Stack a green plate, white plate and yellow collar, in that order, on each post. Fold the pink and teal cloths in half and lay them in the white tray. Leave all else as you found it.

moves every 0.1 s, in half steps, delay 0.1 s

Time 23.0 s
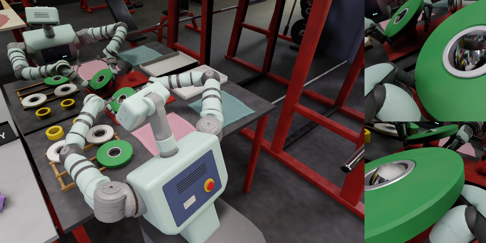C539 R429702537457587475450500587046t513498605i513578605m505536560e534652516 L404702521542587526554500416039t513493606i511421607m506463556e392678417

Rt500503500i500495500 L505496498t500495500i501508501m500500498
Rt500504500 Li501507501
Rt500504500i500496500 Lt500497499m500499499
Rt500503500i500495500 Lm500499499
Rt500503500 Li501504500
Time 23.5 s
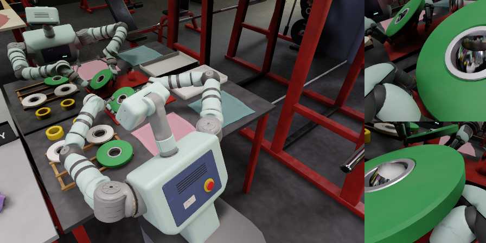C539 R429703537457587475450500587038t513503605i513571605m505537562e534652516 L403702522542587527554499416029t513487606i512428608m506462553e392678417

Rt500503500i500495500 Lt500494498i502510498
Rt500503500i500495500 Lt500493499i502511498
Rt500503500i500495500 Lt500493498i501509497
Rt500504500i500495500 Lt501483497i502518496
Rt500504500i500495500
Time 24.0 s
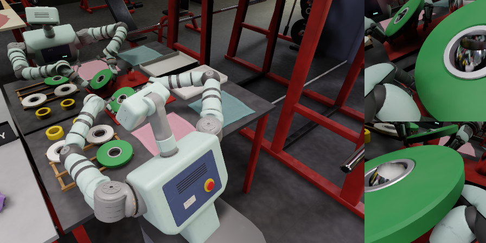C539 R429702537457587475450500587030t513507605i513564606m505537562e534652516 L404703522542587526554499416017t513479604i512438605m506462553e392678417

Rt500504500i500495500
Rt500504500i500495500 Lt501493498i502508498
Rt500505500i500494500 Lt501494498i501507498
Rt500505500i500494500 Li501507498
Rt500505500i500494500 Lt501495499i501507499
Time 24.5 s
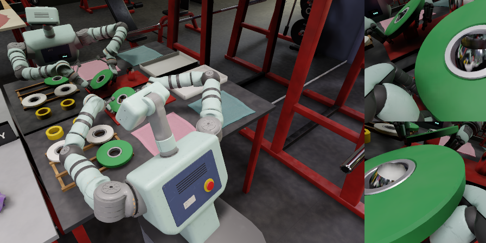C539 R429702537457587475450500587020t513514605i513556606m505537562e534652516 L403703522542587526554499416000t512467602i513449603m506462553e392678417

Rt500505500i500494500
Rt500505500i500494500 Lt502495499i501507499
Rt500506500i501494500 Lt502495499i501508498
Rt500506500i501494500 Lt502494499
Rt500506500i501494499
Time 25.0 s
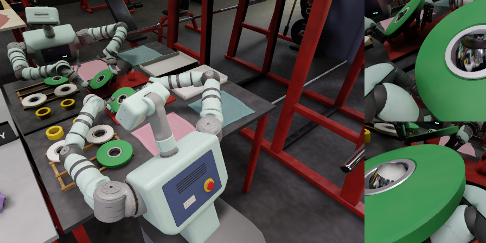C539 R429702537457587475450500587008t513521605i514547606m505537562e534652516 L403703522542587526554499416000t512465602i513451603m506462553e392678417

Rt500506500 Lt502494498i501507498
Rt500506500i500498500 Li501507498
R504496500t500499500i499512500 Lt501500500i500502500m500501501
R506494500t500491499i499517500 L506492496t501519505i499485504m500500502
R508494501t500484499i499521499 L504492495t501536504i498467503m500502506
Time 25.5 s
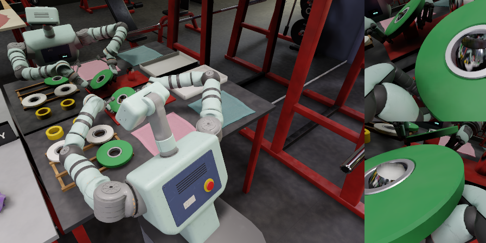C539 R430702537457587475450500587003t513527605i514548606m505537562e534652516 L403703521542587526554499416000t512464602i513451604m506462553e392678416

R512494502t500482500i499520500 L502492494t501540501i499465500m499501505
R513494505t500482500i499519500 L498494495t501528498i502472496m499500505
R511492504t500482500i500518500 L494496493i503483495m500500505
R511492504t500484499i500516499 L492496493t500505499i501495499
R511492504 L493494491i500502501m500500502
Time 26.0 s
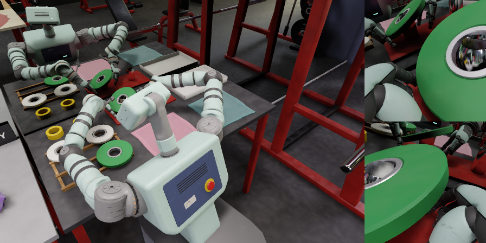C539 R433701539457587475451500587045t513500605i513579606m505537562e536652515 L403702521542587526553500415057t513507605i514409603m505464561e391678416

R514490503 L495494492i499505502
R514488503 L496494494502500501500
R512482502503500499500 L496494494504500500500
R510476502505500498500 L496494494504500500500
R508470501506500496500 L498494495507500498500
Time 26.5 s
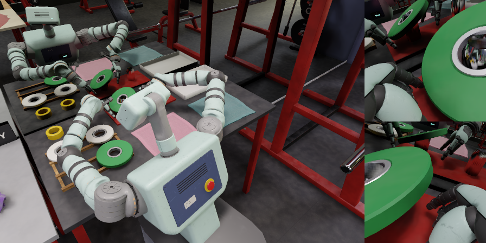C539 R436699541457587476451499587056t513492604i513586605m505537562e539651515 L401702520542586528553501415056t513507604i513414605m505464562e390679415

R508468501506500496500 L500492496507500498500
R511468500508500497500 L500492496507500498500
R511468500508500497500 L500494496507500498500
R508466501508498497500 L500494496507498498500
R506466500508498497500 L500492496509498499500
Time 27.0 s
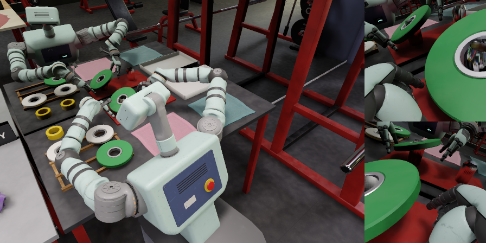C539 R439691542460590482450495587056t513492604i513586605m505537562e541648514 L401701520543584533554506416056t513507604i513414605m505464562e388681412

R501470496510500495500 L499492497509500499500
R497472492513500494500 L501494498509500499500
R493474491514500492500 L503494499509500499500
R489474489516500493500 L504492500510500497500
R490474487516498493500 L505492498510500497500
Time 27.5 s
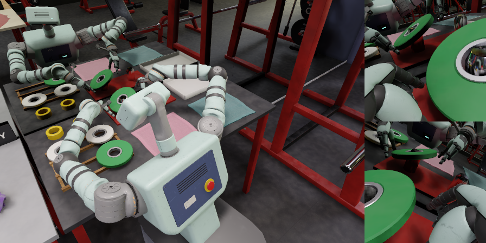C539 R438684541466594492449489585056t513492604i513586605m505537562e540645513 L401700520544580540554512417056t513507604i513414605m505464562e387683411

R490478487516498493500 L505492498509500499500
R491480490513500494500 L504494500509500499500
R494484493510500495500
R496490494 L501496498503500499500
hold
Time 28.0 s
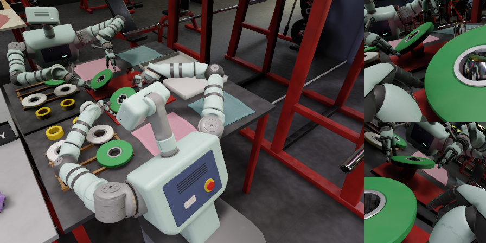C539 R436679540471596503448481583056t513492604i513586605m505537562e537642512 L402699521545577546554517418056t513507604i513414605m505464562e386685409

L501496496
hold
L501496496
hold
hold
R498496495 L498496495
L498496493
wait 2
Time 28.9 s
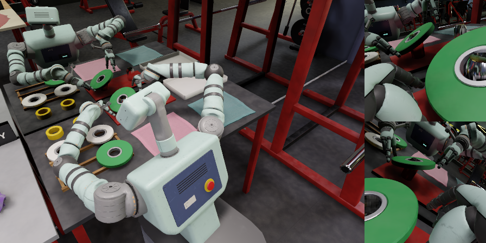C539 R435679540471596503448481583056t513492604i513586605m505537562e536642512 L401699521545577546554517418056t513507604i513414605m505464562e386686409

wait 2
R496500494 L502494501
R490504492497500501500 L505490504497498501500
R488506491496502500500 L509488505496498500500
R488506491 L513488505
R488502491 L512490502
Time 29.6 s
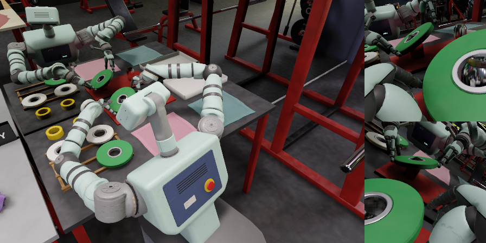C539 R433681539470596501448483584056t513492604i513586605m505537562e534642512 L403697522545578545555515418056t513507604i513414605m505464562e387684411

R492500493 L508490501
L506492500500500500500
Lt501500500i502499500
Ri502500500 Lt502500500
L505494498i503499500
Lt503500500
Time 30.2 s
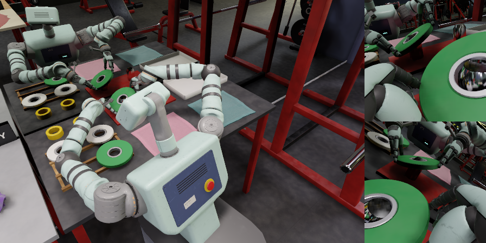C539 R432682538470596501449483584057t512492604i511587604m505537562e533642513 L403697523544578544556515418057t511508604i511414604m505464562e388683412

Rt500503501i502496502 Lt503498501i503501501
R498496495t500507502i501492503 L507494498t502498501i502505501
R496498494t501511502i501488503m500500498 L509492499t501498501
R494500493500498500500m500500497 L512490502i501506501
R490504492t502511501i502488502 L514490503t502500500i502507501
R488504491t503512501i503488502m500500497 L516490504i503507501
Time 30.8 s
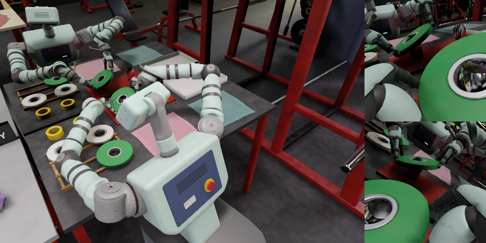C539 R432682538470596501449483584053t510495604i510585605m505537561e532642513 L404696523544578544556515418056t510509604i510415604m505464562e388683412

R489504489t504513502i504486503 L518490505t504500500i504508501
R489506489t505515502i504485503m500500497 Li504509502
Rt505516502i504483503 L516488502i504509502
R490506492496496500500 L516484502500506500500i504510502
R492506493492496503500t506510502i504488503m500500498 L516480502497506501500i504509502
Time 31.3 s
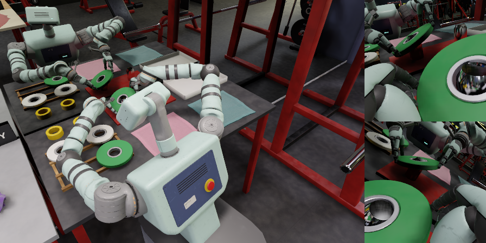C539 R431682538470595502450483585053t507495604i509585604m505537556e531642513 L404696524543578545557514419058t508510602i509416604m505464562e389682413

R495506496489496506500t506511502i504487503 L516474502495506502500
R495506496484496509500t506513503i504486503 L517466500491508501500
R497504497483498511500t506511503i504488503e499510504 L517462500491508501500i504509502
R498502495483496511500 L517460500490508503500
R498504495481496510500 L519462501489508502500t506489503i504509502
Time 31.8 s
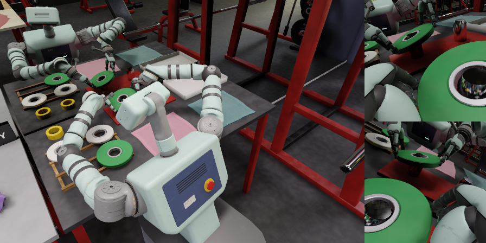C539 R432684539464593491452490587054t506495604i509585604m505537555e534644513 L404693524543582537556508418058t507511602i509417604m505464562e390677416

R496504494481496510500 L521464502489506502500t505484504i504514502m500500498
R494502493484496509500 L519470501491506501500t505479504i504520502m500500497
R493500491488494508500 L519478501494506500500
R491498490 L519484501m500500497
hold
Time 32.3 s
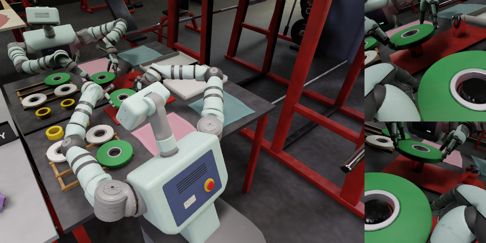C539 R433686540457587477453500588052t505496604i509586604m505537555e537647514 L404687524541587527555500417055t506507603i509416603m505463560e395669420

R490492487499496502500
Rt507511502i504487503m500500501 Lm500500497
Rt507512502i504486503
R492496486 L520494499
R495502485m500501499 L520500499m500500498
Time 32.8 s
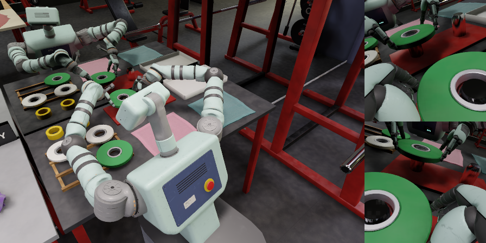C539 R433686541457587477453500588052t505497604i509585604m505537555e537648514 L404686524541587527555500417055t505507603i509416603m505463556e395669420

R496514483 L522514498
R496524483t507513502i504484503 L523526496
R493538484t507514502i504482503m500500499 L520538497m500499499
R492548486 L520548499
R492546486 L519548501
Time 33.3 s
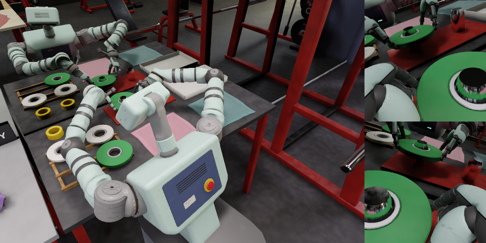C539 R433693540456587477453500588050t505500605i509586604m505538554e538650515 L405693523541587527555500417054t505506603i509414603m505463554e394673419

R492534486 L519536501
R492520486 L520520499
R492508486 L520508497
R491502486 L520500499
hold
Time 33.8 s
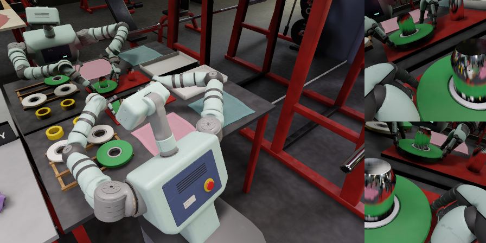C539 R434702540457587476453500588047t506501605i509585604m505538554e538653516 L405702523541587527555500417054t505505604i509414603m505462553e393679418

hold
hold
R494498489m500500499 L515496499m500500499e505498504
R499498491t507507501i504487503m500500501 L512494496t507488503i504518504m500500501
R508498497t506497501i504496502m500499504 L504494491t507497502i504507504m500501505
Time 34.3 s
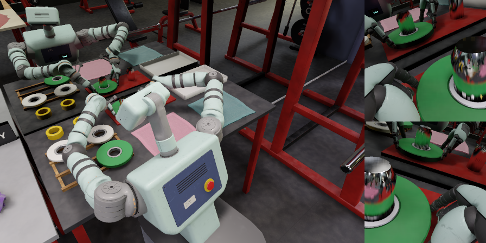C539 R434702540457587476452501588047t506502605i509584604m505538553e537653516 L405703523542587526555499416054t506505604i509414603m505462553e393678418

R514496501t506489499i504504500m500499507 L494492487504504501500t506504500i504499501m500501507
R518484503t504488498i503506499m500500505 L489482485t505506499i504497500m500500505
R516468502i501506498m500500505 L486472482t503506498i503496499m500500505
R505446493t500496499i500503499 L483466478t501503499
R491426484500498500500 L482466474i500498500
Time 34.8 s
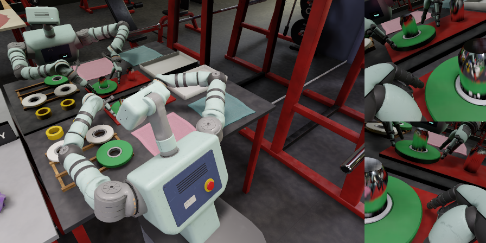C539 R438700541456587476451500587059t513491604i513588604m505537560e541652515 L402700521542587527553500415059t513509604i513412604m505463560e391677416

R478420468i500501500e476470495 L478474463
R465424452500498500500 L471486452500498500500
R454444437 L464490439
R447468428501496498500 L457494429500498500500
R441484419 L451492421500496500500
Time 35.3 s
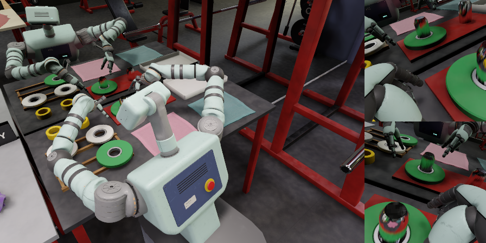C539 R430682531457587475450500587060t513490603i513589604m505537562e536645513 L395695510541587527554501416061t513511603i513411604m505463562e382676406

R438494416502496501500 L449490416499496497500
R439500414501496503500 L449492416
R439504414499496502500e425488488 L449492416500498500500
R438506416 L449492416500496500500
R438510416500496500500 L447492415498496499500
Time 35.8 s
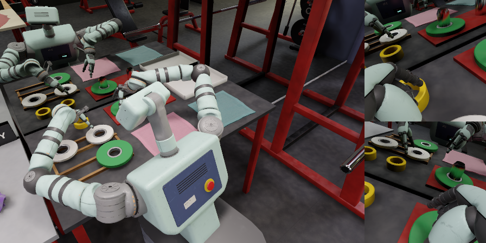C539 R413681509458587474447500585060t513490603i513589604m505537562e518641512 L380694488541587529557501418061t513511603i513411604m505463562e372678384

R440514417500496500500 L448492418
R440514417500496500500 L450492418498498499500
R439514419499496502500 L450490418500496500500
R440514417499496502500 L450490418500496500500
R442514417 L452492419
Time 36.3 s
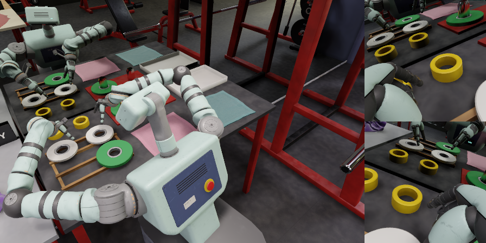C539 R395685486459587472444500583060t513490603i513589604m505537562e496641505 L365692465540587530560501420061t513511603i513411604m505463562e368676362

R441514419500496500500 L452492419498498499500
R444512423 L452492424498496499500
R450510429501498503500 L458492430
R465508448501498503500 L471494448500498500500
R478504468499498502500 L483494467
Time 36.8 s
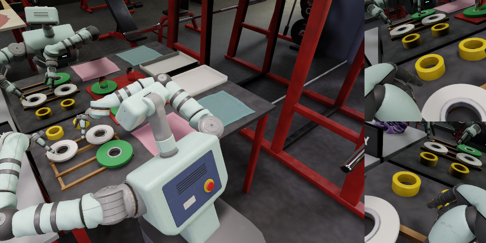C539 R378690464460587471441500581060t513490603i513589604m505537562e476643491 L351691444539587531562500422061t513511603i513411604m505463562e370672343

R492500486 L492494486
R501498498
hold
hold
hold
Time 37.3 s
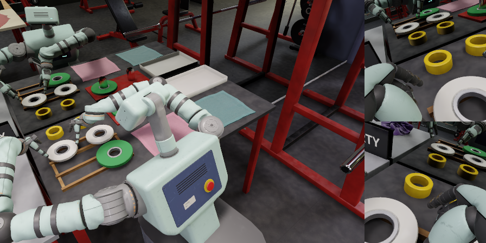C539 R374691460460587471441500581060t513490603i513589604m505537562e472644488 L348691440539587531563500422061t513511603i513411604m505463562e371671340

hold
R506496502 L504496500
L506498502
hold
R504496501
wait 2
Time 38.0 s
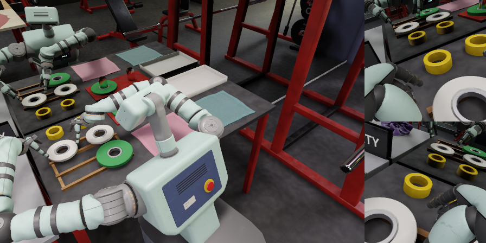C539 R375691460460587471441500581060t513490603i513589604m505537562e473644488 L349691440539587531563500422061t513511603i513411604m505463562e371672340

hold
R503512499t500504501i500496501 L502510501t500495502i500505502
R503528499 L502526501499500502500
R503542499t500501500i500497501 L504542501t500496501
R501548498t500501500 L506548502
R498538495 L509536504
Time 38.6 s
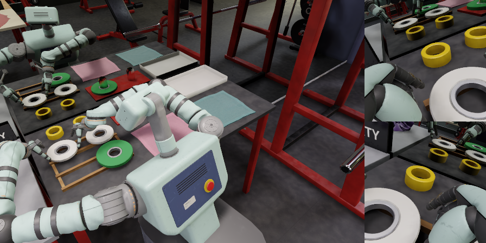C539 R375699460460587471441500581056t513493604i513585605m505537562e472647489 L349699440539587531562500422054t513506605i513415605m505463562e371674340

R494520493 L510520506
R495506492 L512506507
R496498494 L511498504
L507496503
hold
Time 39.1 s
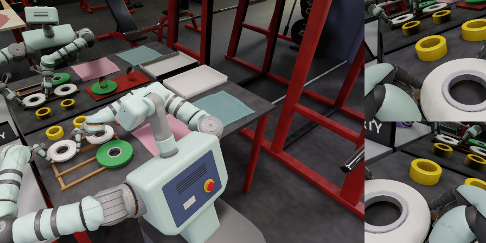C539 R373703459460587471441500581055t512493604i512585605m505537562e469651487 L351703442538587531563500422054t512506604i512415605m505463562e371676340

Rt501501501
Lt502500500
Rt501504501i501498501 Lt502497501i501502501
R501498498t501509502i501492502m500500499 L506496502t502492502i501507502m500500499
R500498496t501514502i501487503m500500497 L509496504t501486502i501512502m500500497
R496498494t501516502i501485503 L510498506t502485502i501514503
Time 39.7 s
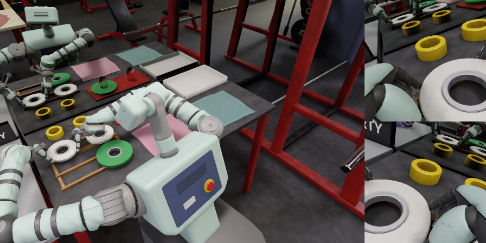C539 R373703458460587471441500581053t512495605i512584605m505537562e469651487 L351703442538587531563500422053t511505605i512416605m505463562e371676340

R494498493t502515502m500500497 L512498507m500500497
R495496492t504514502m500500497 L512496507t505487502i503514503m500500497
R496492494t506514502 L513492510
R504480506m500500497 L520480521t507487502i504513503m500500497
R516468519 L530468533
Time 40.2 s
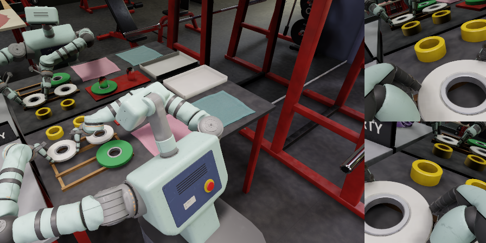C539 R372703458460587471441500581051t508496604i509583605m505537557e469651486 L351702442538587531563500422051t507503604i509417605m505463557e371676340

R532460540t505515502m500500498 L548458553t506486502m500500498
R545458560m500500498 L562456573m500500498
R553460572 L569462587
R556464577 L571468592
R557468580m500501499 L571468592m500499499
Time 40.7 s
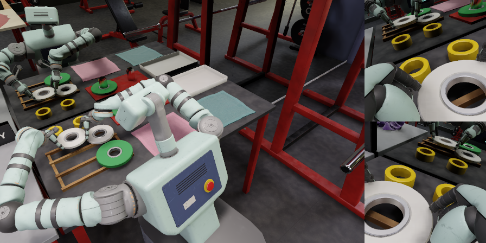C539 R382694473460587471442500581051t507496604i509583605m505537554e481645497 L362694457538587531564500423050t507503604i509417605m505463554e368675354

R557468580 L573468593
R558468578 L573468593
R559468579 L574468591
R559468579 L574468591
R557470580 L573468593
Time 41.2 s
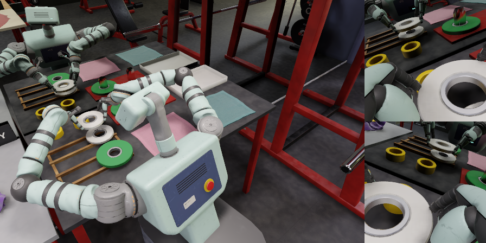C539 R398687497460587471442500581050t507497604i509583605m505538553e503643509 L378687481538587531564500423051t506503604i509417605m505462553e370673379

R557472580 L573472593
R557474580 L574476591
R557480580 L574480591
R558488578 L574486591
R556490576 L573492588
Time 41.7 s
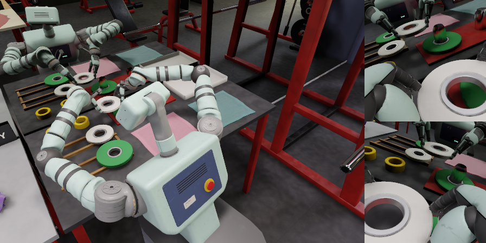C539 R416681521460587471442500581050t507497604i509583605m505538553e522645514 L395681506538587531563500423051t506503604i509417605m505462553e381668404

R550492569 L568494580
R535492548 L554494560
R520494527 L537494538
R506494507 L523492518t509486503i503513503m500500499
hold
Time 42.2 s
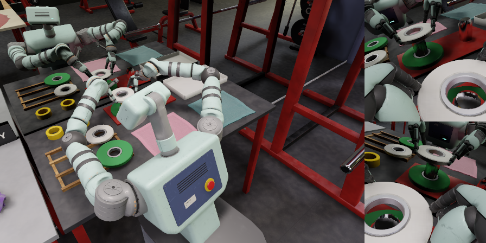C539 R429680540460587471442500581050t507498604i509583605m505538553e533648515 L408681524538587530563500423051t506503604i509417605m505462553e397665421

hold
hold
R492502486 L510502497
R491512486 L510512497
R491522486 L509524499
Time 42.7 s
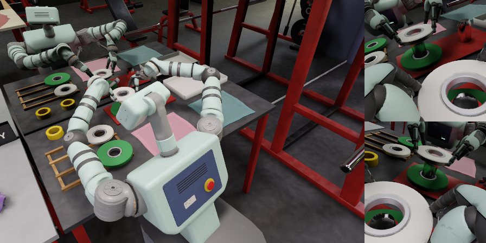C539 R429681540460587471442500581050t507498604i509583605m505538553e533648515 L408681525538587531563500423051t506504605i509417605m505462552e397665421

R492532486 L509534499
R494546487 L511544498
R494552487e484518507 L511550498
R494548487 L511546500e501526503
R494538487 L511538500
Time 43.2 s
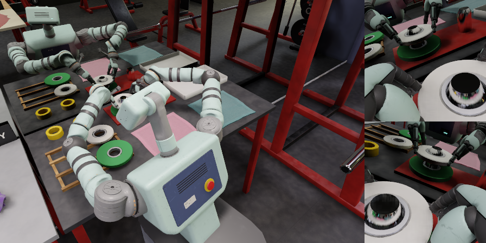C539 R429693540460587471442500581050t506498604i509583605m505538553e533651516 L408693524537587531563500423051t506504605i509418605m505462552e395672420

R494522487 L509524499
R494510487 L511510500
L511500500
hold
hold
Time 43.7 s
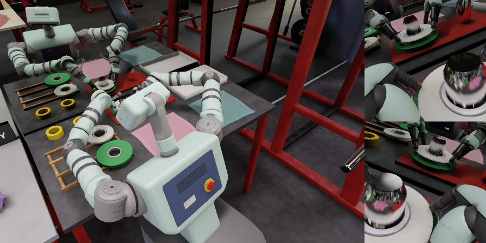C539 R429699540460587471442500581050t507498604i509583605m505538553e533654516 L408699524538587531563500422051t507504605i509418605m505462552e394675419

R495496492t505510502i503490502 L506498496t506489502i502508502
R500496494t502503501i501497501 L500496494t502496501i501503501
R509494499t500499500i500501500 L494494489t499501500i500499500
R517490507t499499500i500503499 L486490482t499501500
R522476509t499497500i500504499 L478480479t499503499i500497499
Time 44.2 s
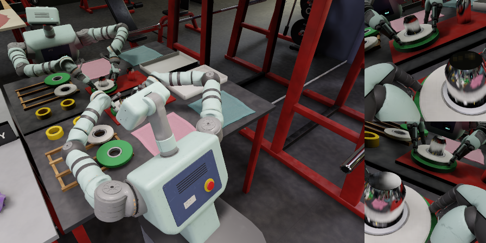C539 R430699540460587471441500581049t508498605i509582606m505538553e534654516 L407699523538587531563500422050t508504605i509418606m505462552e393675418

R526460506t502494499i501505499m500499504 L471468476t502505499i501495499m500501504
R534452500t504494499i502506499m500500505 L455466467t504505499i502495499m500500505
R547448495500498500500t505495499i503504499m500500505 L433472457t505504500i503495499m500500506
R557448492m500500505 L420480447i502496499m500500505
R564456490m500499504 L411488442t502501500m500500504
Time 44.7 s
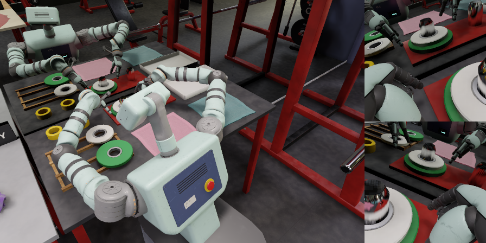C539 R439690542460587471440500580059t510491604i511587604m505537558e542651514 L396693516538587531563500422059t510509603i511413604m505463557e386673411

R566462489i501501500 L405494440i501499500m500500503
R568466492t501500500m500500502 L405494442500502500500
R568474492498498499500 L407494442
R566482489 L407494440
R566488491 L407492440
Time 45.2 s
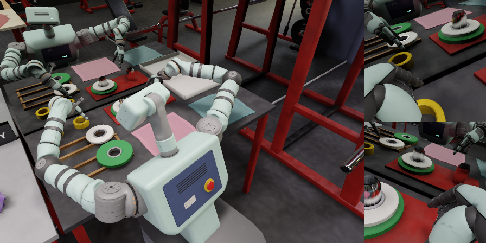C539 R457680540460587470440500580060t512490603i513589604m505537562e559649508 L370692501539587531562500421060t512510603i513411604m505463562e377675398

R568490492 L407494442
R564492490501498498500 L410494444
R559494491 L418494447
R545494494 L439496459
R527494496 L463496475
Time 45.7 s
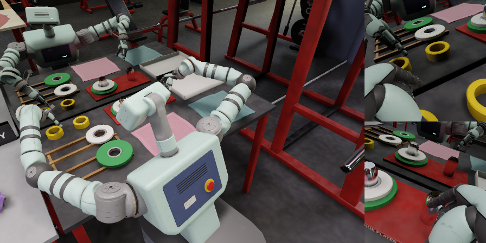C539 R475679538460587470439500579060t513490603i513589604m505537563e573650499 L344690486539587531562500421060t512510603i513411604m505463562e374675390

R513496499 L482498486499502502500
hold
L503496497500500500500
R500496496
L501498496
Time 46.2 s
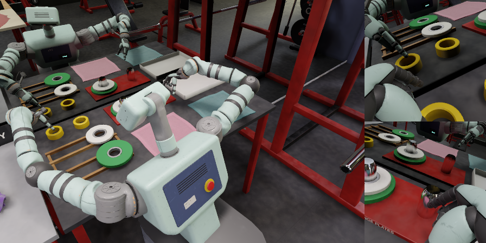C539 R478679538461587470439500579060t513490603i513589604m505537563e576650497 L339691483539587530561500421060t512510603i513411604m505463562e374674391

L501510496
R501496498 L503524497e501510498
L503540497
L501548496501498498500
L501538496
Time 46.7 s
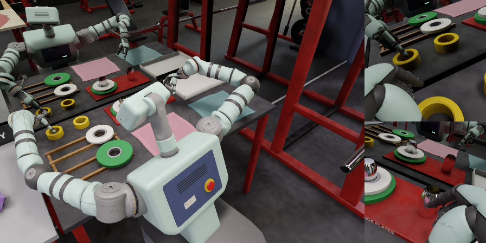C539 R478678537461587470439500579060t513490603i513589604m505537563e576650497 L339696483539587530561500421060t512510603i513411604m505463562e373676389

L501522496
L501510496
hold
hold
hold
hold
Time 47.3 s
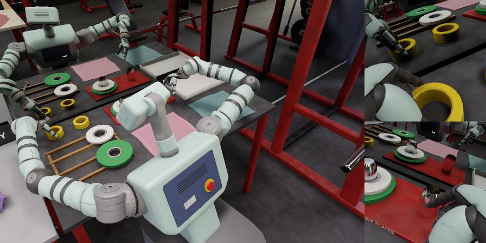C539 R478678537461587470439500579060t513490603i513589604m505537563e576650497 L339703482539587531562500421060t512510603i513411604m505463562e373680388

L501496496
L502496494
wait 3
L501496496502502501500t501496501i500505501
hold
Lt500495501i499505501
